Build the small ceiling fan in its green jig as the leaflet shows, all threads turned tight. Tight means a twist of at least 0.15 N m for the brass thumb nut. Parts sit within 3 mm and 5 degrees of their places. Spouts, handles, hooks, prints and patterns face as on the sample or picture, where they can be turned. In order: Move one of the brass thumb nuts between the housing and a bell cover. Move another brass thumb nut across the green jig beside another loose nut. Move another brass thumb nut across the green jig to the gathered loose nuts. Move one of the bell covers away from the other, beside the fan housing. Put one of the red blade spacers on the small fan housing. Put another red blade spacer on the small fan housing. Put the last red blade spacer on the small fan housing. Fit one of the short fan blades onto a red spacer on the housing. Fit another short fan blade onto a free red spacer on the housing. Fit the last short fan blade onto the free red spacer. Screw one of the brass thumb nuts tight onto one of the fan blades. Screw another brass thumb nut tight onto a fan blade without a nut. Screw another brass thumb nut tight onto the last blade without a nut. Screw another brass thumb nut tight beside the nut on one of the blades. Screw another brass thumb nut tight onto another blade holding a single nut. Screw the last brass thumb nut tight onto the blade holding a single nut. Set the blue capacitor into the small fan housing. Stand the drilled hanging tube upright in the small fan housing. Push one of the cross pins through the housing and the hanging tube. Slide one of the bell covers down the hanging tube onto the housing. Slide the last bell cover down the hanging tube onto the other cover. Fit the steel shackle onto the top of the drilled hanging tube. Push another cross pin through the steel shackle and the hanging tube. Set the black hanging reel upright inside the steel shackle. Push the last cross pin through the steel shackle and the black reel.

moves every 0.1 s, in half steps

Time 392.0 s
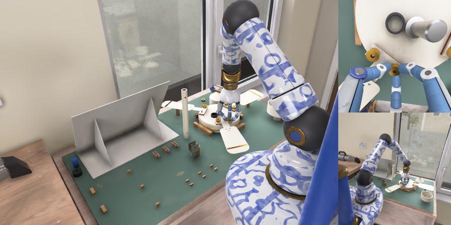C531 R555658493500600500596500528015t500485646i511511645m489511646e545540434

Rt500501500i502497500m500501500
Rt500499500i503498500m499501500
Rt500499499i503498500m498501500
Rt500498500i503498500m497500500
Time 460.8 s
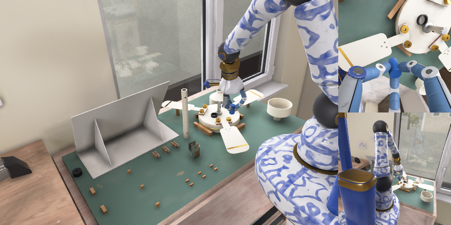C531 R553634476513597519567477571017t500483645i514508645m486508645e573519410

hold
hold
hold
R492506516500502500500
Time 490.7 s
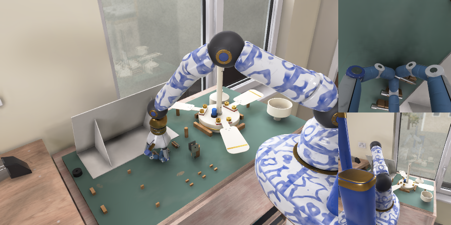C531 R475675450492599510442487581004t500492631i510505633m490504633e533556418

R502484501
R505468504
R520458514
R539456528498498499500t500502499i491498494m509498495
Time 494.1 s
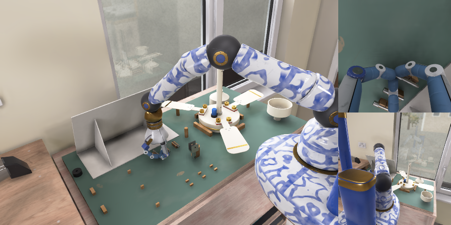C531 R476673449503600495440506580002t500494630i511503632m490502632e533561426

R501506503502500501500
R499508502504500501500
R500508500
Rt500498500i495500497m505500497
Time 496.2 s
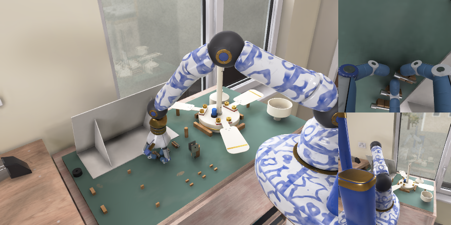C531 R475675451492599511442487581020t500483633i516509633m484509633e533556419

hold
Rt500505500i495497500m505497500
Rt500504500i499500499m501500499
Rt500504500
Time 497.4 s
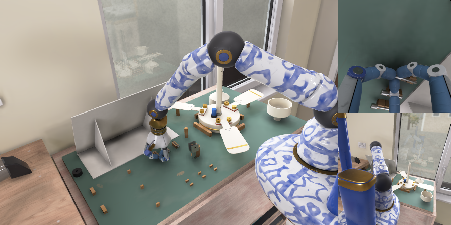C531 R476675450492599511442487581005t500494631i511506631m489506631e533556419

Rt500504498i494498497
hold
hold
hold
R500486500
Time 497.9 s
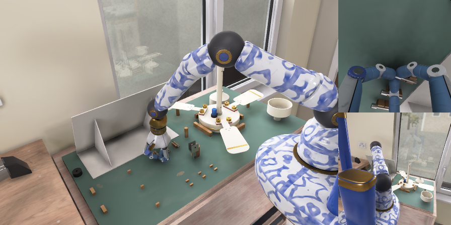C531 R476675450492599511442487581004t500494631i511506631m490505631e533556419

R504472501
R516462513
R533458526t500501500i496498498m504499498
R551458541498500499500
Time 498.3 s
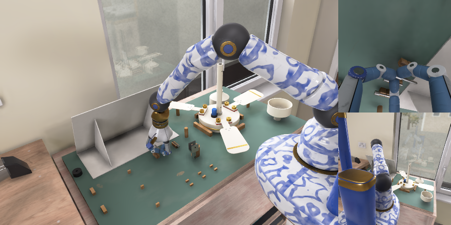C531 R479667453492599511442487581004t500494631i511506631m490505631e537550419

R563458553
R573462561i496498497
R578468558
R584476554
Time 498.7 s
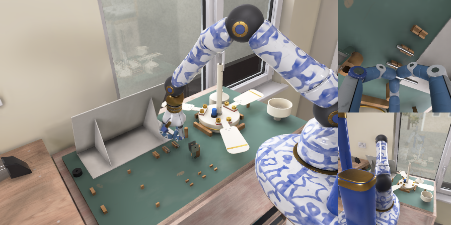C531 R492660464492599510442487581004t500494632i511506632m490505632e547541426

R590482550500498500500m504499497
R594488545t500502499i495498497m505499497
R597490542503500499500
R598492540
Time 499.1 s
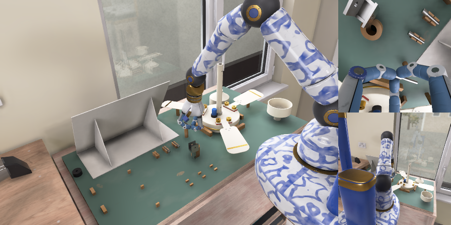C531 R511657474492599510441487580004t500494632i511506632m490505632e559534432

R598494536t500501499i496498497m504499497
R600498535500500500500
R598498534
R596496535502500501500
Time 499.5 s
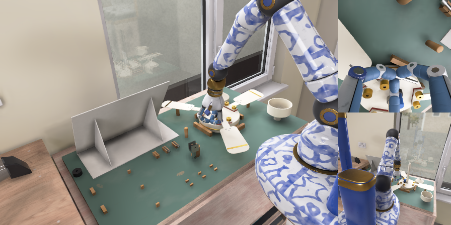C531 R532656482491599512442486580004t500494632i511506632m490505631e570529437

R590496533
R578498530502498501500t500501500
R568498529
R555500530
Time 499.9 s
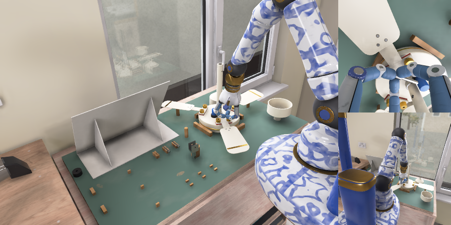C531 R552656489490599513441484579004t500494632i511506632m490505631e581527441

R542500529
R522500526
R508500523
R501500513503500499500i495499497m504500498
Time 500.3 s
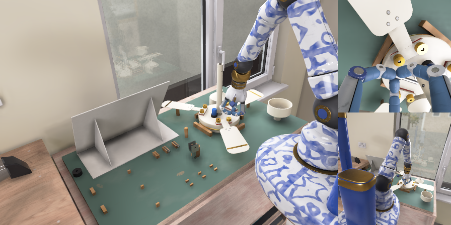C531 R558656495491599513441484579004t500494632i511506632m490505631e585528444

hold
hold
hold
hold
R498500499
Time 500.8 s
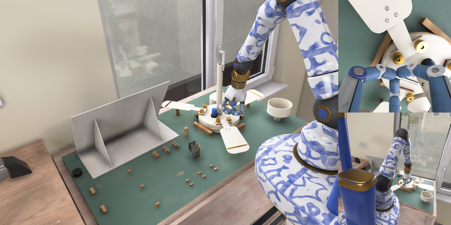C531 R558656496491599514441484579004t500494632i511506632m489506631e584528444

hold
hold
R500500500
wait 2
R499502502497502501500
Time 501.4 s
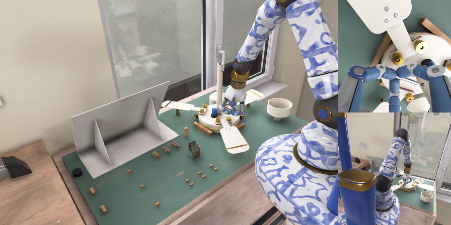C531 R558656496491599514441484579004t500494632i511506632m489506631e584528444

R497504503497506501500i495498497
R496504505497510501500
R494504504498510499500
R496506505498510499500
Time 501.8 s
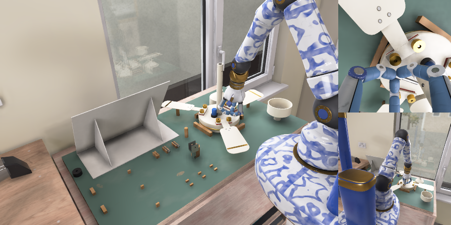C531 R557657496491599512446485583004t500494632i511506632m490506632e583529445

R496506505497510501500m505499497
R496504505497510501500
R495500507
R493498508
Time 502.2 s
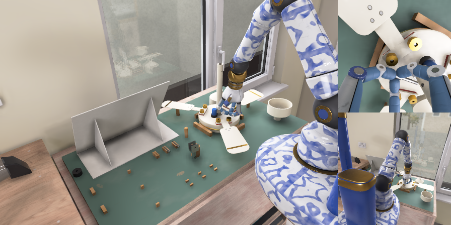C531 R556658498492599511451486586004t500494632i511506632m490506631e582530446

R493498508
R495498509i495498496
R495498509
R495498509507500505500
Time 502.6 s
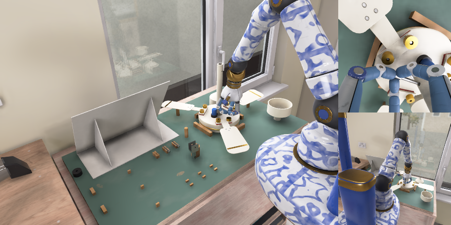C531 R555657499492599511451486586004t500493632i511505631m490505631e581531447

R501500498500500500500i494499496
hold
hold
hold
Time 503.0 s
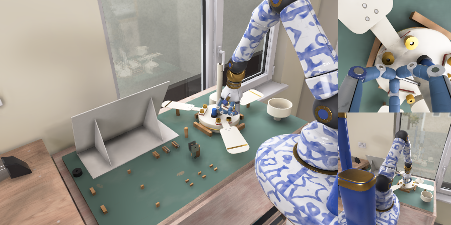C531 R555657499492599511451486586004t500494632i511505631m490506631e581531447

hold
hold
R504500495i495499497
R509500488
R510498485
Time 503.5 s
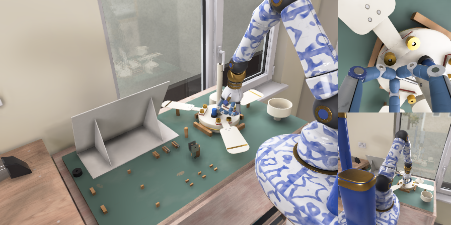C531 R556658498492599511451486586004t500494632i511506631m490506631e581531446

R510498487m504499497
R505500493
hold
R501500498
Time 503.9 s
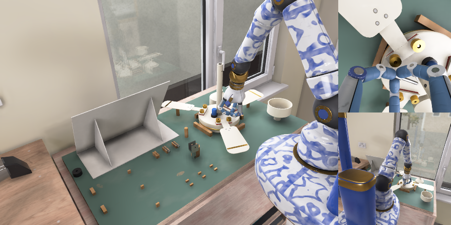C531 R557657496492599511451486586004t500494632i511506631m489506631e582530446

hold
hold
R499498502501496498500
R499496504501490498500
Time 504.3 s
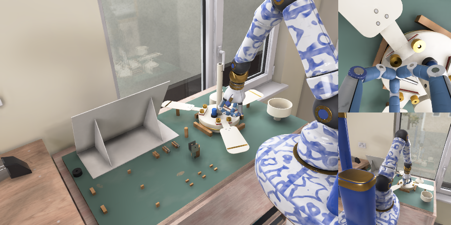C531 R557657496492599511450486585004t500494632i511506631m489506631e582530445

R498494506501488498500
R498494506503490499500
R497498507
R495500507500498500500
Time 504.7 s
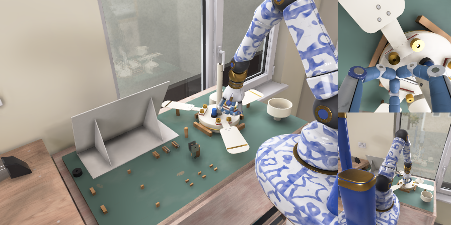C531 R557656497492599512444486582004t500494632i511506631m489506631e582530446

R495500509
R495498509
R495498509
R495498509
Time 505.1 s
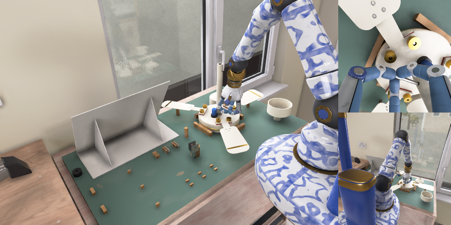C531 R556656499492599511444486582004t500494632i511506631m489506631e582530446

R493498508505500504500
R493498508509500505500
R495498509510500506500
R495498509509500505500
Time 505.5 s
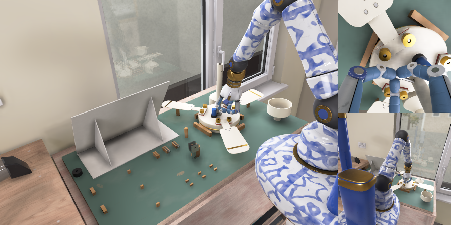C531 R554656501489598516444481581004t500494632i511506631m489506631e582530446

R495500509509500505500
R495500509508500507500t501500500
R495500509510500508500m505499497
R495500509510500508500i494499497
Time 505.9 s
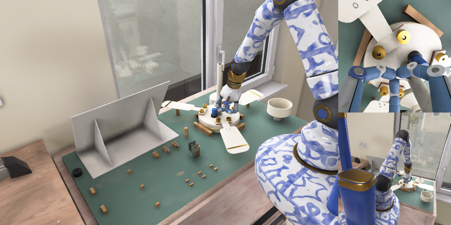C531 R553656503485596522446473579004t500494632i511506631m489506631e584530447

R493500508512500509500
R495500509512500509500
R495500509512500509500
R495500507512500509500
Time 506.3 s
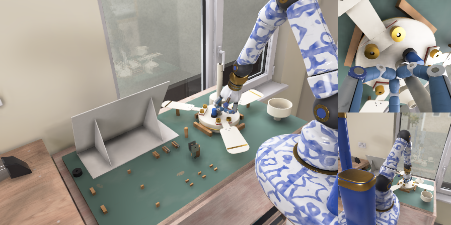C531 R551656505479593530447463577004t500494632i511506632m489506631e586530448

R493500508512500509500
R495500507510500506500
R498500506507500505500i494499496
R497498501
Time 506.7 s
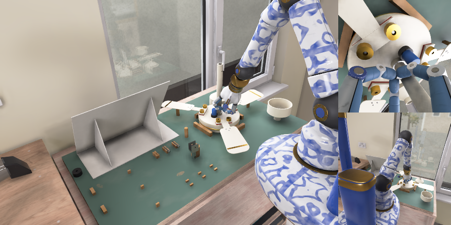C531 R550656507475590536449456574004t500494632i511506632m489505631e589530449

R500498500
Rt500501500i493499496m506499497
Rt500501499i493498495m507499496
Rt500502499
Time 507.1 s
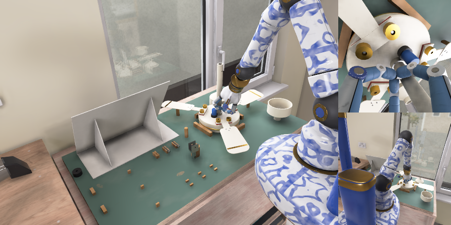C531 R550656507474589537450455574004t500494632i511506631m489506631e589530449

Rt500501500i496499498m504499498
Rt500500501i500500501m500499500
Rt500498500i501501500m499500500
Rt500498500i502501500m498501500
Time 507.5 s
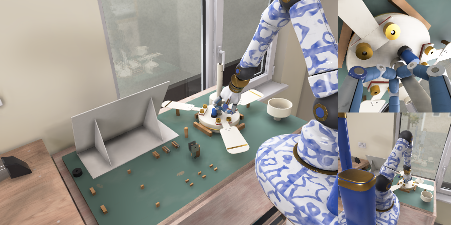C531 R550656507474589537450455574005t500494632i511506632m488505632e589530449

Rt500497499i502501499
Rt500497500i503502500m497502500
Rt500491500i504503500m496503500
Ri502502501m498502501
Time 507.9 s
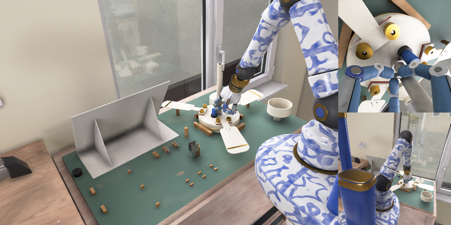C531 R550656507474589537450455574013t500489632i514508632m486507632e589530449

Ri500501501m500501501
hold
hold
hold
R504484495t500500501
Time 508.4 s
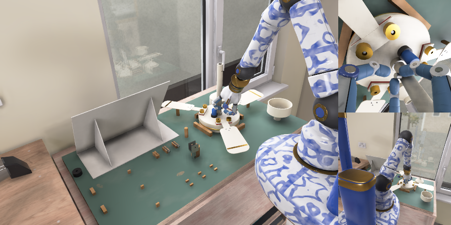C531 R550656507474589537450455574018t500483632i515509633m485508633e589530449

R509470488
R515472489496508505500
R518484492490518509500
R528492494487526512500
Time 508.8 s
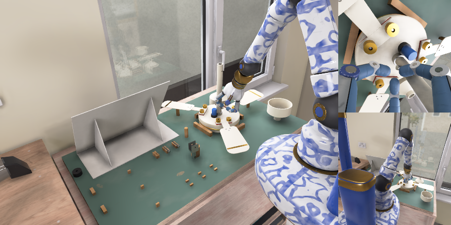C531 R553651505474590535456456578018t500483633i514509633m485508633e593527446

R534492494487528512500
R537492497484530513500
R537494504483532515500
R537496510484532513500
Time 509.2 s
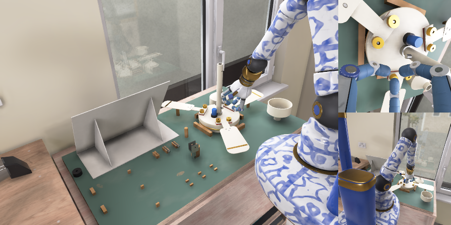C531 R559650504472591532476461589018t500483633i514509633m485508633e602526446

R533496515485532511500
R527496519483532511500
R525496525482532512500
R521498530483532511500
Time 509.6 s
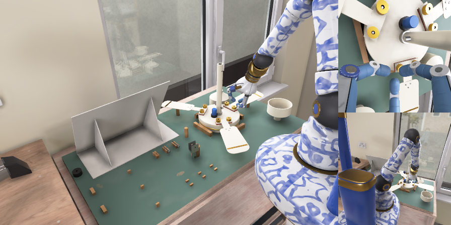C531 R567649508471592527504473596018t500483633i514509633m485508633e607527447

R520498531484532509500
R514496531484532509500
R514496531484532509500t500499500i501500500m499501500
R511498532482532508500
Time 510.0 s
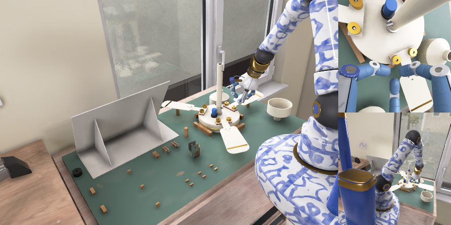C531 R570649514471593523526484595018t500483633i514509633m485508633e606529450

R508500533483534506500t500497500i502501500m498501500
R504500534484534507500t500496500i504502500m496502500
R501498535485534505500t500498500i502501500m498501500
R500498534485534505500t500494500i506503500m494503500
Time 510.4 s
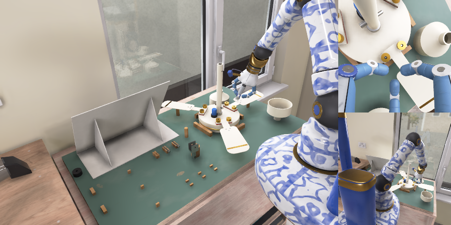C531 R572648522471594518552500585025t500480633i517510633m482510633e602532454

R496498533485532505500t500498500i502501500m498501500
R494498532483532504500t500493500i506504500m494504500
R494498532484534502500t500499500i501501500m499501500
R493500529486534503500t500494500i506503500m495503500
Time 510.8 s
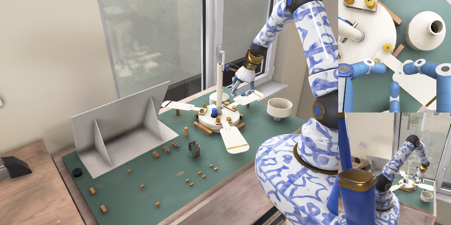C531 R571648528472595513571511569035t500474633i522513633m478513633e597537458

R494500528488532504500t500492501i507504501m493504501
R497500518492520503500
Rt500496501i504503501
Rm498501501
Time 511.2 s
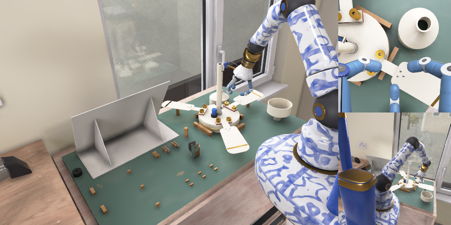C531 R570648532471595512581517557050t500467634i528516634m472516634e595539461

R500498500501500498500
hold
R500500500500500500500
R499500502499502502500t500498502i502501503m498501503
